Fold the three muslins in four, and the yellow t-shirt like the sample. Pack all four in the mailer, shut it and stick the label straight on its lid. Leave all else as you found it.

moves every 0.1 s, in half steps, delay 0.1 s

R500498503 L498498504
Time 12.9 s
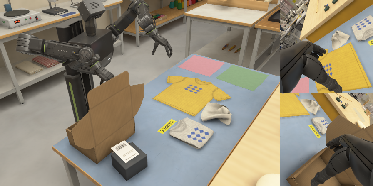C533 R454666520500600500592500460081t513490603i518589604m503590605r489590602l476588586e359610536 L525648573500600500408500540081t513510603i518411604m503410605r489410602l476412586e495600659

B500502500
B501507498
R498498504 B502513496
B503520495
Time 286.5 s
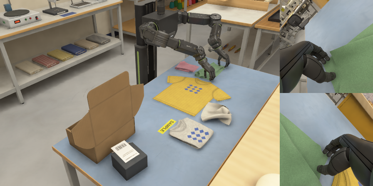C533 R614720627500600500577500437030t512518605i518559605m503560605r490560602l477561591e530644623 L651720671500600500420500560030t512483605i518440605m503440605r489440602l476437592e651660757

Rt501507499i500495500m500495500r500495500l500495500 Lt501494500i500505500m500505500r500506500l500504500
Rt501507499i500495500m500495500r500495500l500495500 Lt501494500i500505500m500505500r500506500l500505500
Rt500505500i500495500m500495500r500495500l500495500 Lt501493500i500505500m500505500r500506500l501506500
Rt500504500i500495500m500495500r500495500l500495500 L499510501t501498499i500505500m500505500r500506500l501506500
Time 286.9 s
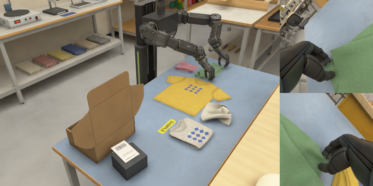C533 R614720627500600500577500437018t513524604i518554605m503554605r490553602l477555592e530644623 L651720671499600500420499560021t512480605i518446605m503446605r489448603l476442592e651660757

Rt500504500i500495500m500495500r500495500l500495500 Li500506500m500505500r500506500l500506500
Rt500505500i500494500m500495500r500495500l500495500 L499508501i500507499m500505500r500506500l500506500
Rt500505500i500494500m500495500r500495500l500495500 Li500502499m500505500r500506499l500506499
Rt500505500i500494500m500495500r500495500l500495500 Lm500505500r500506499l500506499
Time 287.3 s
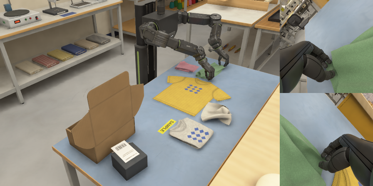C533 R614720627500600500577500437008t513527605i518548606m503547605r490547602l477548592e530644623 L651720671500600500420500560014t513479604i518451606m503453605r489455603l477449592e651660757

Rt500507500i500493499m500495500r500495500l500495500 L499508501m500505500l500506500
Rt500508499i500493498m500495500r500495500l500495500 L499508501m500505500
R499508501t500504499i499496499r500496500 L499510501m500504500l500505500
Rt501512496i499494498m500496498 Lt500492499i500502500m500500499r500498500l500501500
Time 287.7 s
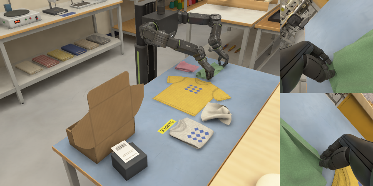C533 R614720627500600500577500437000t512529606i518542606m503543606r490541603l476542592e530644623 L651720671500600500420500560010t513478604i518451605m503459605r489461602l476457592e651660757

Rt502519493i498491496m500495497l501499500 Lt501485497i500505499m500500499
Rt503524491i498489495m501495497 Lt501480494i499508497m501502498r500499500l501499500
Rt502522491 L500508503t501485495i499507498m501503499r500501500l500501500
Ri501488495 Lm500504499l500502500
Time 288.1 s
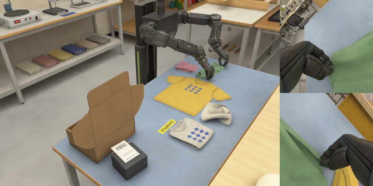C533 R614720627500600500577500437000t512531605i517542605m503541605r490539602l477540592e530644623 L651720671500600500420500560000t513470603i518454604m503460604r489459602l476458592e651660757

Li500506498
Lt501489496i500506498m500505499r500502500
Lt500491497i500505498
L499506501i500506498
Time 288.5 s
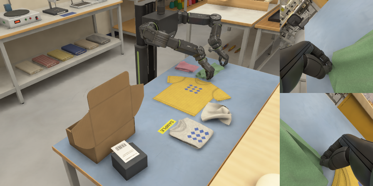C533 R614720627500600500577500437000t512532605i516542605m504541605r490539602l477540592e530644623 L651720671500600500420500560000t514464601i517457603m503463604r489461602l476460592e651660757

Lt501490497m500503499
hold
Lt501490496i499507498
Lt501489496
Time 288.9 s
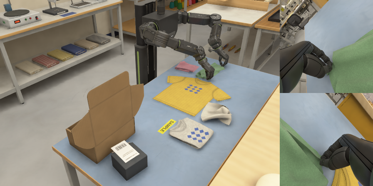C533 R614720627500600500577500437000t512532605i516542605m504541605r490539602l477540592e530644623 L651720671500600500420500560000t513464602i518457604m503464604r489462602l477460592e651660757

hold
R500504500 L500504503i500508497
R499500499 L500498503
R499494499499498501500 L499490501t501488495
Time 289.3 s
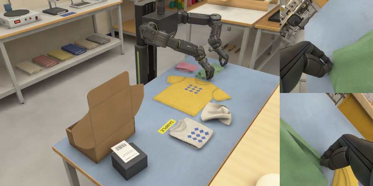C533 R614720627500600500577500437000t512532605i516542605m504541605r490539602l477540592e530644623 L651720671500600500420500560000t513464603i518458605m503464604r489462602l477460592e651660757

R499484501 L497480500500502500500
R497476503499496499500 L497472503499504499500
R497468506497496497500 L497466506497504497500
R496468507497496497500 L497466506e503478506
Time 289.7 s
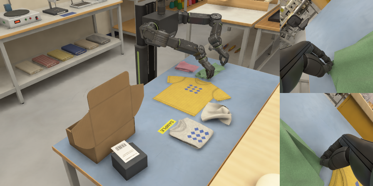C533 R614717626500600500579500438000t512532605i516542605m504541605r490539602l477540592e529642623 L651717671500600500421500561000t513463602i519457605m503464604r489462602l477460592e652659758

R497466508497498497500 L497466506497502497500e503474506
R498468507499498499500e499490501 L497470506e500470503
R498470507499498499500e496484501 L497472506500504497500e500470503
R497476506e496486501 L498476504e497476500
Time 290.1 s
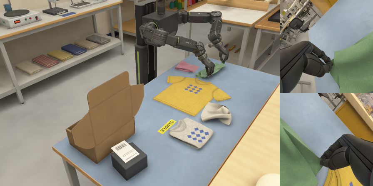C533 R614711627501600498579498439000t512532605i516542605m504541605r490539602l477540592e527640623 L651711671502600498422502562000t513463602i519457605m503464604r489462602l477460592e652654759

R497480506500498497500e497486503 L497480503
Re499494501
L499494501
R499498501
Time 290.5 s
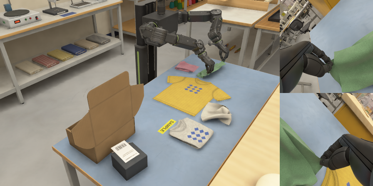C533 R614708628502600498580497440000t512532605i516542605m504541605r490539602l477540592e526637623 L650708672502600499422502563000t513462602i519457605m503464604r489462602l477460592e652651760

hold
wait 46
R500486503499500499500 L500488503499502499500
R500474506497498497500 L501474504497502497500
R501458507496498496500 L503458509494504497500
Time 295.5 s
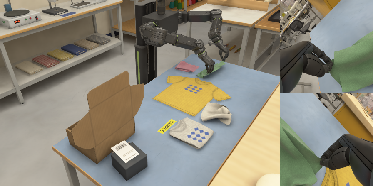C533 R614707628503600498580496440000t512532605i516542605m504541605r490539602l477540592e525637623 L651707672502600498423503564000t513462602i519457605m503464604r489462602l477460592e652651760

R503448509496498496500 L504448510493506496500
R505438509495496494500 L505438509495508494500
R505432509495496494500 L507432507493508493500
R505428509496496493500e490468507 L508430509493508493500e496468523
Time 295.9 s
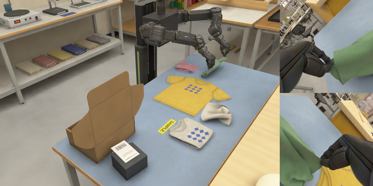C533 R615699629505600496581493442000t512532605i516542605m504541605r490539602l477540592e523634624 L652699673505600495425507566000t513462602i519457605m503464604r489462602l477460592e653648764

R504428510496496493500 L508426509493508493500
R507426510495496491500 L510426510495506494500
R507426510495496491500 L510428507493506493500
R510426507495498491500 L513428505493504493500
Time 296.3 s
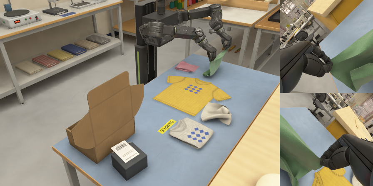C533 R616686631510599493582487444000t512532605i516542605m504541605r490539602l477540592e521629625 L653686674509599491429513569000t513462602i519457605m503464604r489462602l477460592e652642768

R513428505493498490500e500472511 L515428505492502491500
R517428501493498490500 L518430502492502491500
R518430499493498490500 L520430501490502490500
R521432496493500490500 L523432498492502491500e494476508
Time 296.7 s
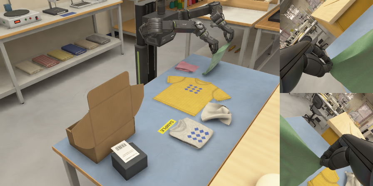C533 R619672631517598489582480446000t512532605i516542605m504541605r490539602l477540592e520624627 L657672674514598485431521570000t513462602i519457605m503464604r489462602l477460592e652638772

R524432497493500490500 L523432495492500491500
R523436495493500490500 L521436496490500493500
R521442496495498491500 L519442496492500494500
R517454495495498491500e510484510 L517452498495500494500
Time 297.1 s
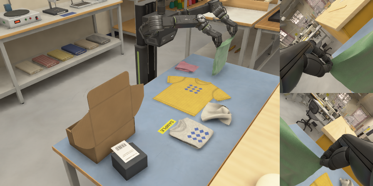C533 R624660630523596485580473447000t512532605i516542605m504541605r490539602l477540592e521620629 L661660673519596480433528569000t513462602i519457605m503464604r489462602l477460592e651634773

R514464498 L513462496496500496500
R507478499497500497500 L507478499
Li498509496
R499496501499500499500 L499496501499500499500
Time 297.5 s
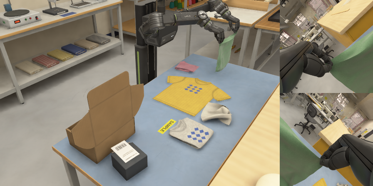C533 R626654629525595483580470448000t512532605i516542605m504541605r490539602l477540592e522618630 L664654673521595478433531568000t513462602i519457605m503464604r489462602l477460592e650632773

L499498501
hold
hold
hold
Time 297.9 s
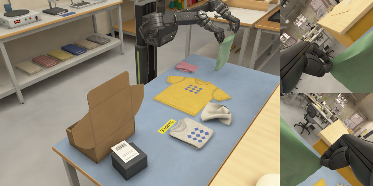C533 R626654629526595483580469448000t512532605i516542605m504541605r490539602l477540592e522618630 L664654672521595477434531568000t513462602i519457605m503464604r489462602l477460592e650632773

hold
hold
hold
hold
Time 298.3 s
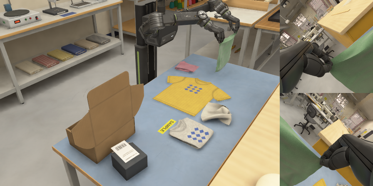C533 R626654629526595483580469448000t512532605i516542605m504541605r490539602l477540592e522618630 L664654673521595477434531568000t513462602i519457605m503464604r489462602l477460592e650632773

hold
hold
hold
hold
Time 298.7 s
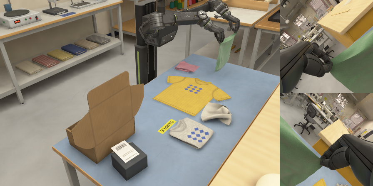C533 R626654629526595483580469448000t512532605i516542605m504541605r490539602l477540592e522618630 L664654673521595477434531568000t513462602i519457605m503464604r489462602l477460592e650632773

hold
hold
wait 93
R491498505 L493498507
R484500509501500501500 L487498512501500501500
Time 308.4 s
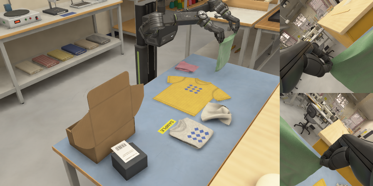C533 R626654629526595483580469448000t512532605i516542605m504541605r490539602l477540592e522618630 L664654673521595477434531568000t513462602i519457605m503464604r489462602l477460592e650632773

R477498516 L480498519
R471498519503500503500 L474500522504502502500
R467500523503500503500 L469500526504502502500e495484518
R464500526503500506500 L466500531506500503500e491472522
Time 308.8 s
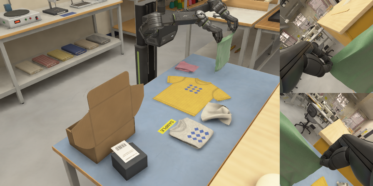C533 R623654631525595484580470448000t512532605i516542605m504541605r490539602l477540592e520617630 L661654675521595478434530568000t513462602i519457605m503464604r489462602l477460592e650632775

R461500528503500506500 L465500533504500504500e486466524
R462500530503500506500 L465500533505500506500e485466522
R462504530505500506500 L465502533505500506500e485468522
R465504530505500506500 L465504533507500504500e485470519
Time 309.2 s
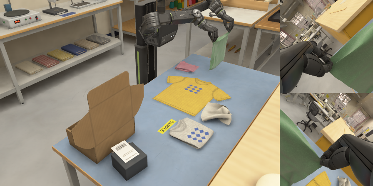C533 R617654636523596485581473448000t512532605i516542605m504541605r490538602l477540592e516617630 L656654680519596480433528569000t513462602i519457605m503464604r489462602l477460592e648627780

R464506531504500507500 L464506531507500504500e488478517
R465508530505500509500 L465508530508500506500e488478517
R471516525505500509500 L471514525508500509500e488480511
R478522518507500510500 L478522518508500509500e493486504
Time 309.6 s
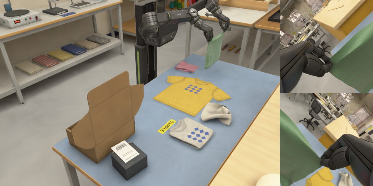C533 R610656642519598488582478447000t512532605i516542605m504541605r490538602l477540592e512616630 L649656686516597484432522570000t513462602i519457605m503464604r489462602l477460592e646622784

R493530507505500509500 L493530507507500507500
R506536495504500507500 L506536495505500506500
R517538486 L517536486
R522534482 L523534481
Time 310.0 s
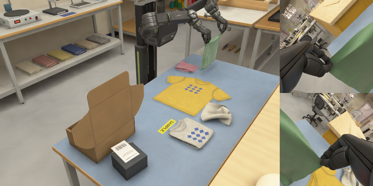C533 R608661643513599491583484446000t512532605i516542605m504541605r490538602l477540592e513617629 L647661688511599488432516571000t513462602i519457605m503464604r489462602l477460592e645621784

R523530478501500501500 L525530480
R523530478 L523530478501500499500
R523530478e523512498 L525530480
R523530478 L526530478501500501500
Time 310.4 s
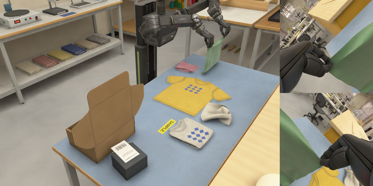C533 R612666640512599492583486446000t512532605i516542605m504541605r490538602l477540592e517620628 L651666685510599489431515571000t513462602i519457605m503464604r489462602l477460592e647624780

R525528477 L526530478
R525530477 L525530480
R526530478 L525528480
R523530478 L525528480
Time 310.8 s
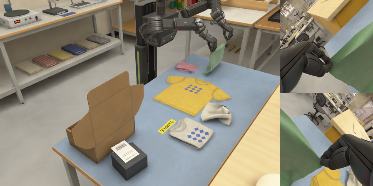C533 R618673635512599493583486446000t512532605i516542605m504541605r490538602l477540592e521622628 L656673680509599490431513571000t513462602i519457605m503464604r489462602l477460592e648627776

R523528478500500500500 L525528477
R525528480 L526530478
R526528478 L525530477
R525528477 L525528480
